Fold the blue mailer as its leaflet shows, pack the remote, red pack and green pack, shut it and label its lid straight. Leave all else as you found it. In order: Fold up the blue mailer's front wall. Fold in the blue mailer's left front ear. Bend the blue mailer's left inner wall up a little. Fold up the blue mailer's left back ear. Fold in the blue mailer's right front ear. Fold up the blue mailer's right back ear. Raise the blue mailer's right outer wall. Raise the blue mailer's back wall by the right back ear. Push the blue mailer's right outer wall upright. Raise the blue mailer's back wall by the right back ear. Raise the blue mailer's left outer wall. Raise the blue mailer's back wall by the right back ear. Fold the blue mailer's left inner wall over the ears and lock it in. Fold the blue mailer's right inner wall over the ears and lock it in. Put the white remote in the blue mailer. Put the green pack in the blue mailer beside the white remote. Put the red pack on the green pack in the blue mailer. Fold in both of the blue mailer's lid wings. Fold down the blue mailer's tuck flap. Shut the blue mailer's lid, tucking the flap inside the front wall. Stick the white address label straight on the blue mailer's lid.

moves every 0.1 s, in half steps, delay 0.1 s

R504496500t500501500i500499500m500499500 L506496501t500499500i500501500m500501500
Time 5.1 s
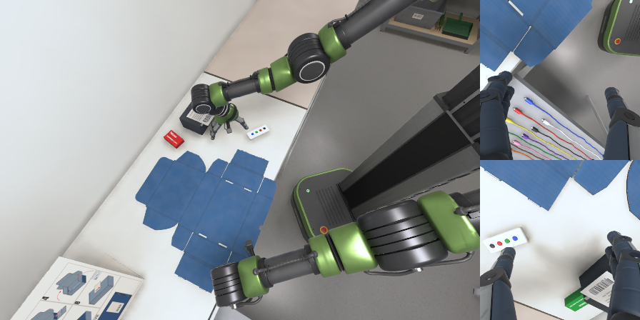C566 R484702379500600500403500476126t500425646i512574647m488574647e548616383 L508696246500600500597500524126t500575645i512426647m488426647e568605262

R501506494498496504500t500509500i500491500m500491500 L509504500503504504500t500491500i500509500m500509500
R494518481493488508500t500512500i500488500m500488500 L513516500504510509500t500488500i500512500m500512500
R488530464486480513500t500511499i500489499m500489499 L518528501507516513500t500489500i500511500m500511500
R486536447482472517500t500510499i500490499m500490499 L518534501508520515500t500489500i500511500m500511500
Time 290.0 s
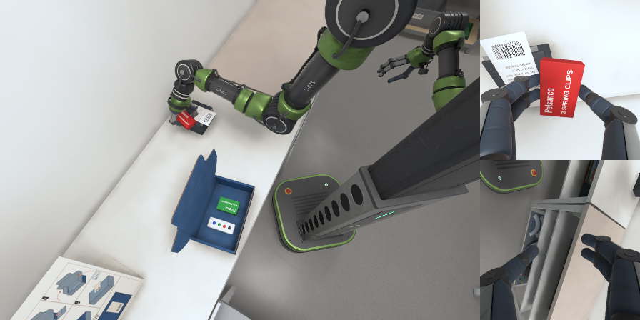C566 R651684430441581504419441500061t500461645i512538647m488538647e660645344 L440693391489599509431499427047t500531645i512468647m488468647e531643356

L636476564512512511500
L636480564512512511500
L636484564511514508500
L636486564513514509500
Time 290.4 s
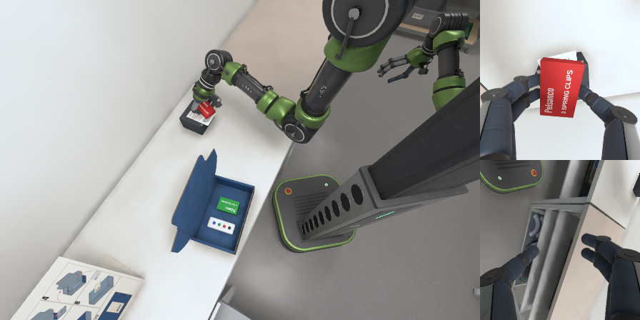C566 R651684430441581504419441500061t500461645i512538647m488538647e660645344 L464689403482597516426498432047t500531645i512468647m488468647e549647347

L637486563513514509500
L638486561513516509500
L639486559514516508500
L638488557514516508500
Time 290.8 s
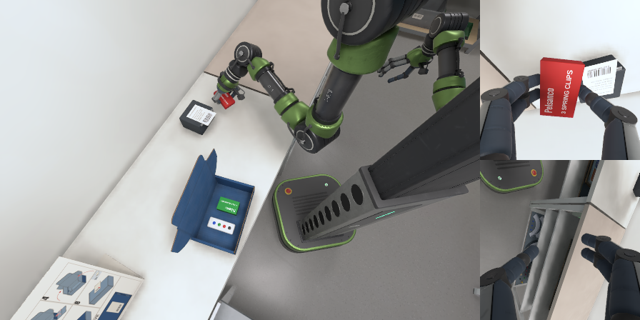C566 R651684430441581504419441500061t500461645i512538647m488538647e660645344 L483687412479595523422498438047t500531645i512468647m488468647e555647340

L639488555516516509500
L640488553516518509500
L640488553517520507500
L641488551519520508500
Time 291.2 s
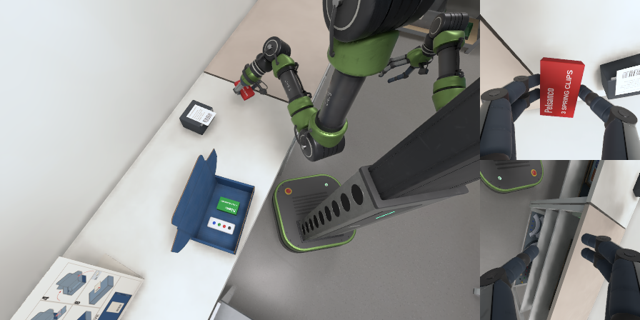C566 R651684430441581504419441500061t500461645i512538647m488538647e660645344 L504685421476592532417498445047t500531645i512468647m488468647e556646332

L642488549519520508500
L642488548519520508500
L642486548519522506500
L643486546519522506500
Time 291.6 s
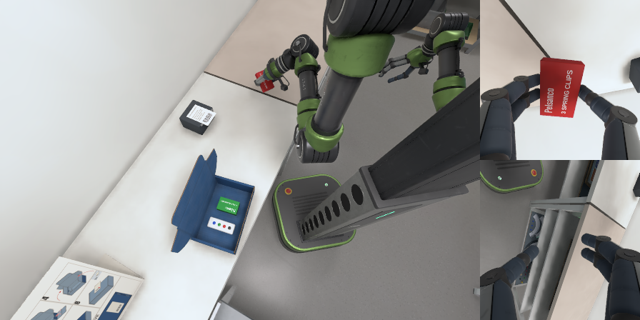C566 R651684430441581504419441500061t500461645i512538647m488538647e660645344 L526683430476587543412499453047t500531645i512468647m488468647e553645328

L644488544521522507500
L646488541521522507500
L647488539521522507500
L646486536521522507500
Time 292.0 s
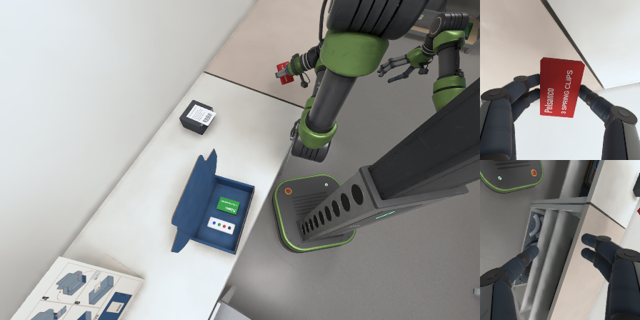C566 R651684430441581504419441500061t500461645i512538647m488538647e660645344 L551681438478579557406499465047t500531645i512468647m488468647e548646333

L646484536521522507500
L647484532521522507500
L643484530521520507500
L631486523519518506500
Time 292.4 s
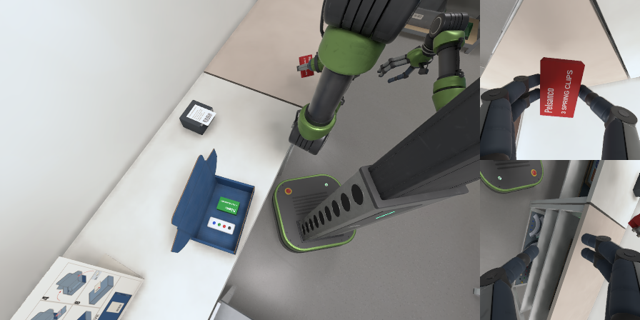C566 R651684430441581504419441500061t500461645i512538647m488538647e660645344 L571678443481572566403498475047t500531645i512468647m488468647e550647339

L609488518518516505500
L574490511512512502500
hold
hold
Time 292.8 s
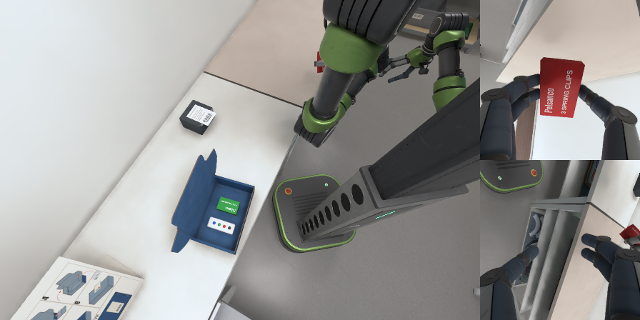C566 R652684430441581504419441500061t500461645i512538647m488538647e660645344 L588677446484566574402497482047t500531645i512468647m488468647e554647345

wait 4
L497500496
hold
hold
hold
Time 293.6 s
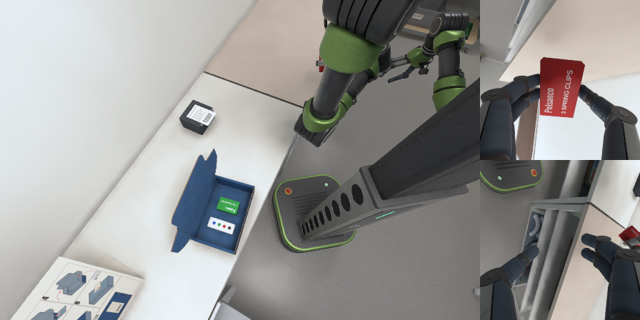C566 R652684430441581504419441500061t500461645i512538647m488538647e660645344 L589677446486565574402498483047t500531645i512468647m488468647e555647346

hold
B499502504
B496505512
L497498496 B493508522
B490511531
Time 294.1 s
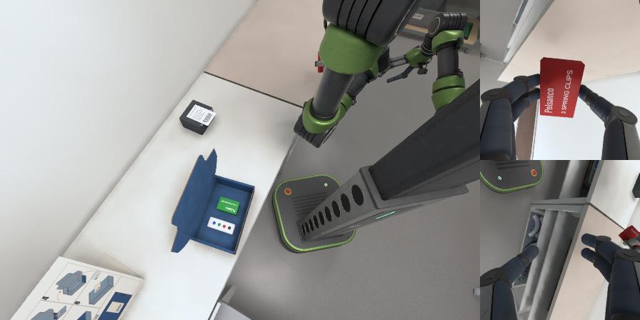C566 R650684430441581503419441499061t500461645i512538647m488538647e659645344 L587677446484565574402497481047t500531645i512468647m488468647e554647344

B487515539
L496498495 B484518547
B481520555
B479522561
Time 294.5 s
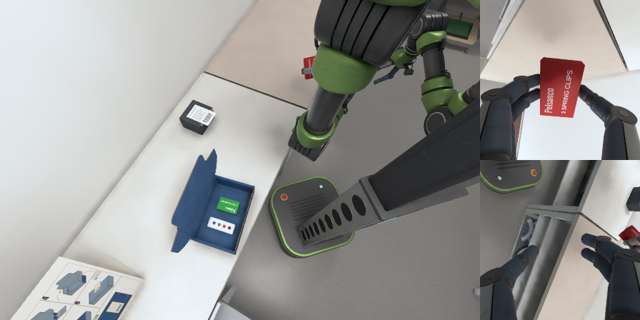C566 R633684428441581496420441490061t500461645i512538647m488538647e652645343 L569677436476565572405498470047t500531645i512468647m488468647e548647331

B477524567
B476526572
B474528576
B473529579
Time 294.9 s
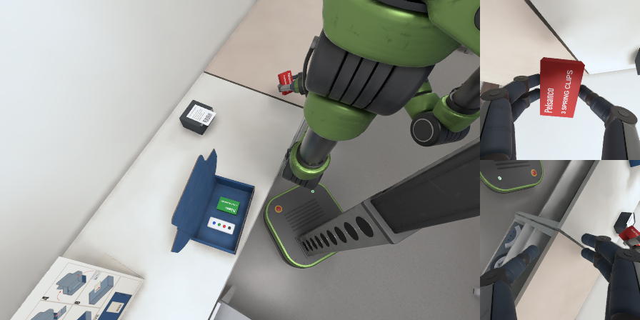C566 R606684419443581484424441474061t500461645i512538647m488538647e641645340 L541677414463565566412498452047t500531645i512468647m488468647e541647308

B472529581
B472529583
B471530583
B471530582
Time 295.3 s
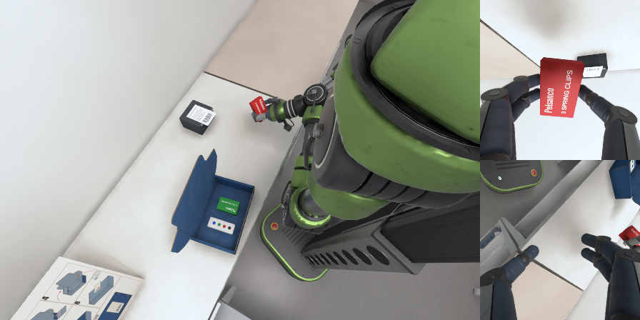C566 R575684401448581471432441457061t500461645i512538647m488538647e628645333 L513677381448565555426498433047t500531645i512468647m488468647e539647278

B472529580
B474527578
B475526574
B477525569
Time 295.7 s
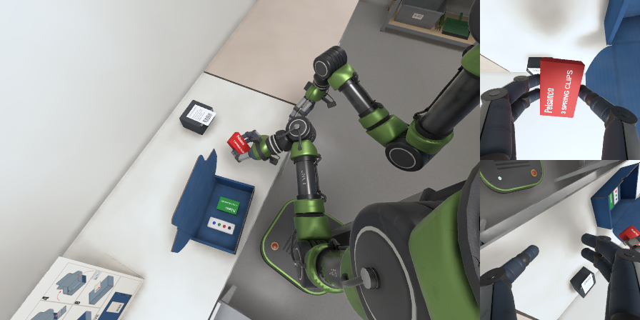C566 R550684376457581460444441442061t500461645i512538647m488538647e618645323 L495677342436565541444498417047t500531645i512468647m488468647e544647248

B479523563
B481521556
B483518549
B486515542
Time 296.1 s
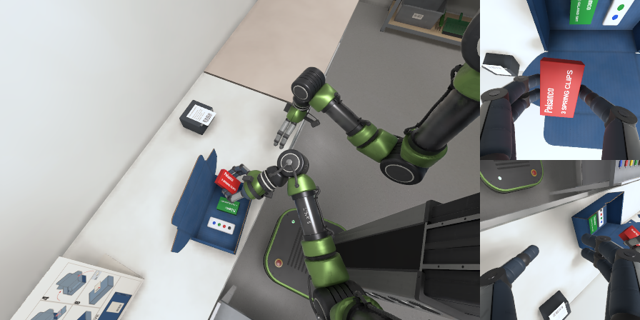C566 R535684353465581452456441432061t500461645i512538647m488538647e611645314 L487677309430565528461498408047t500531645i512468647m488468647e554647226

B489512534
B492510525
B495506516
hold
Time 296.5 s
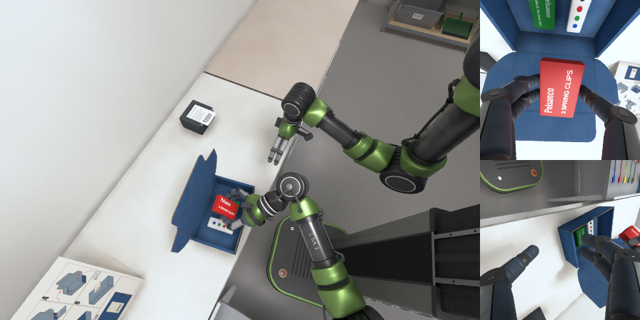C566 R528684339470581449464441428061t500461645i512538647m488538647e609645308 L486676290427565521471498404047t500531645i512468647m488468647e560647215

hold
hold
hold
hold
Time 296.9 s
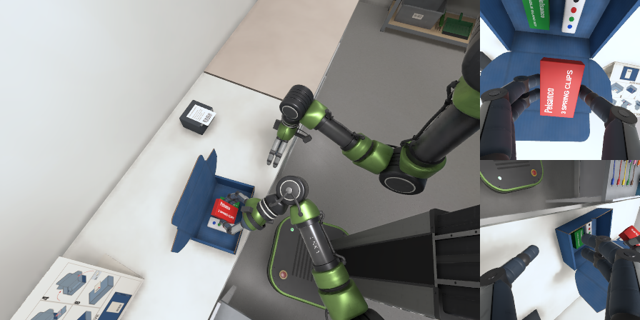C566 R528684338471581448465441427061t500461645i512538647m488538647e609645307 L485677289427565520472498404047t500531645i512468647m488468647e561647214

hold
L500512504498500492500
L494528515494500481500
L490544527489500469500
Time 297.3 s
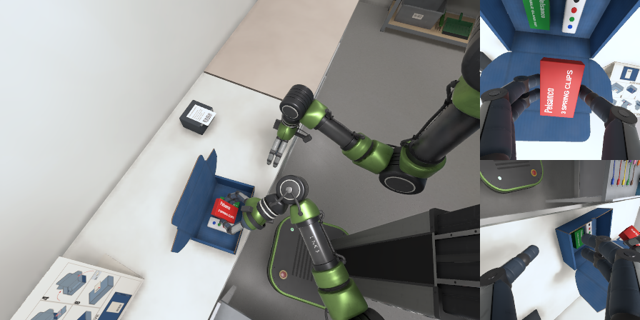C566 R528684338471581449465441427061t500461645i512538647m488538647e609645307 L486677288427566519472498404047t500531645i512468647m488468647e561647214

L486556534487502461500
L487562536487502457500
L485564535487502452500
L488562535487502452500
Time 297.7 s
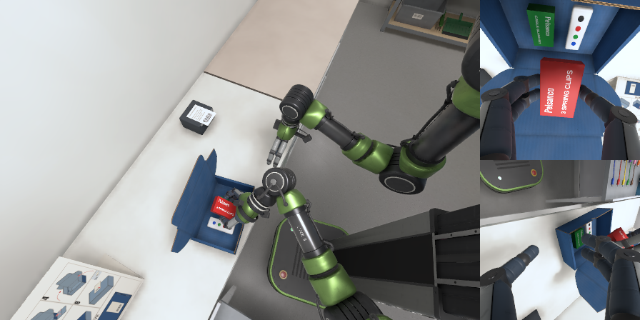C566 R528684338471581449465441427061t500461645i512538647m488538647e609645307 L484685293441579515471497404047t500531645i512468647m488468647e557646223

L489560533487504452500
L490558531487504452500
L491554529488502450500
L495548527488502450500
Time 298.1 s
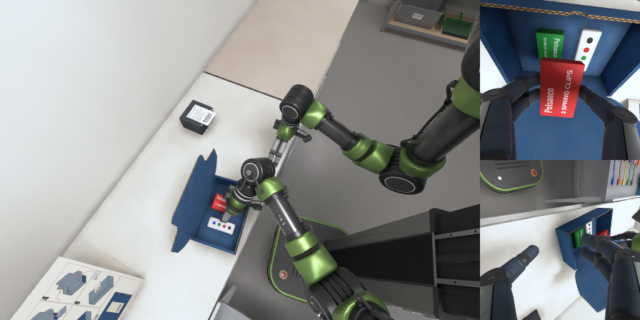C566 R528684338471581449465441427061t500461645i512538647m488538647e609645307 L482696299463593509469498405047t500531645i512468647m488468647e549643234

L497544523489502453500
L499536518489500458500
L501526512492500464500
L502514505495498477500
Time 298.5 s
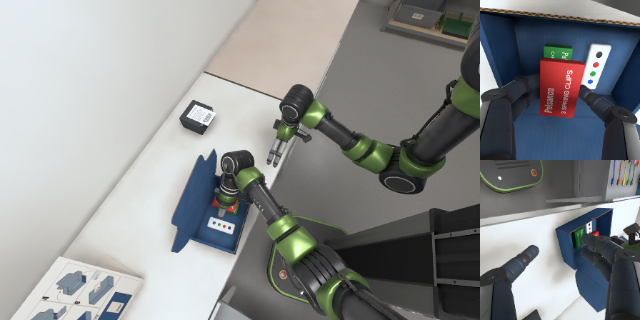C566 R528684338471581449465441427061t500461645i512538647m488538647e609645307 L482704303489599503468499405047t500531645i512468647m488468647e540637245

L502506501498500487500
hold
Lt500491498i500509498m500510498
hold
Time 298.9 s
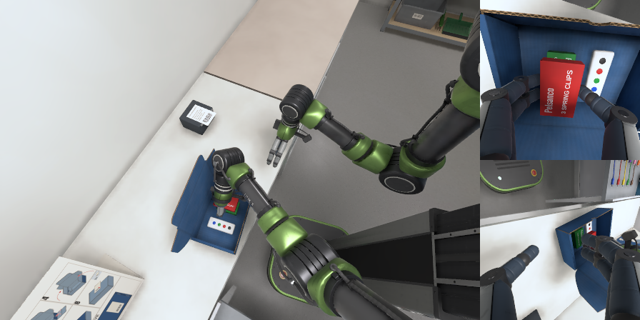C566 R528684338471581448465441427061t500461645i512538647m488538647e609645307 L482706304499600501468500405047t500531645i512468647m488468647e536634250

hold
L501524498498500499500
L501546498498498499500
L504554497
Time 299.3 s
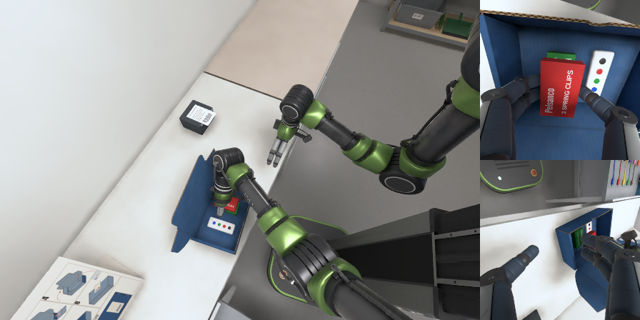C566 R528684338471581448465441427061t500461645i512538647m488538647e609645307 L482707304499600501468500405047t500532645i512468646m488468646e536634250

L504546497
L504532497
L501520498
hold
